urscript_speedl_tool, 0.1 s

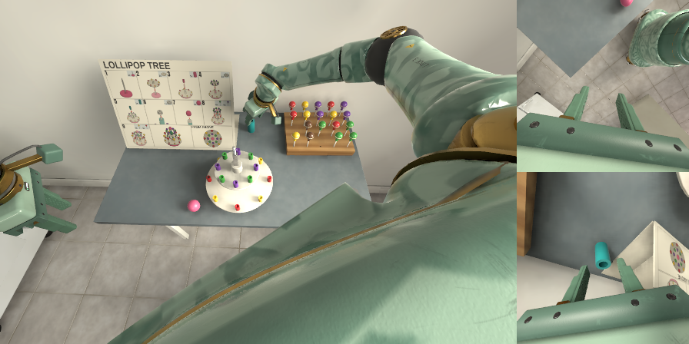R -17 556 559, -26 93 27, -73 0 -69, 48. L -396 405 134, 0 100 0, 57 0 -82, 48. Base. Head -33 60. Camera 639, 0 86 51, 100 0 0

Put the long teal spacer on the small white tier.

speedl(in_tool([-0.001, 0.000, 0.087, 0.00, 0.00, 0.00]), a=5) # right
rq_move(129) # right
speedl(in_tool([0.000, 0.000, 0.000, 0.00, 0.00, 0.00]), a=5) # left
rq_move(144) # left
set_base([0.000, 0.000, 0.00])
set_head([0.00, 0.00])
